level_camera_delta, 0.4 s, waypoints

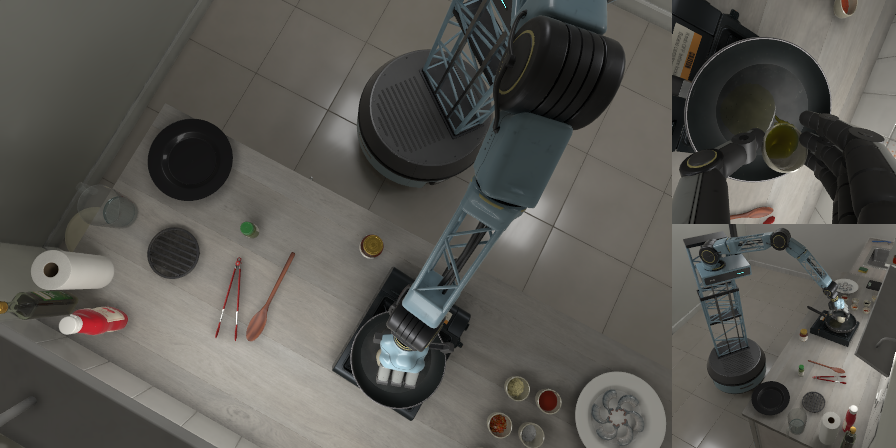R 153 1068 -179, 0 92 -39, -17 -39 -91, 45, tips 0 -37 176, 30 28 177, 0 31 178, -30 35 178. Camera 1260, 1 99 13, 100 -1 0

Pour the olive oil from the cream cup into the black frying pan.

R501504500508500526485t500507499i500501500m500496499r500491498
